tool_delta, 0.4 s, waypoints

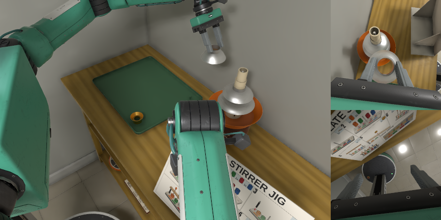R 48 525 290, 0 100 0, 29 0 -96, 110. L 170 491 816, 34 84 -42, -79 2 -61, 44. Camera 878, -1 71 71, 100 2 0

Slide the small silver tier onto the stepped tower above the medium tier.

R500500500500500500500 L589462513501500500490
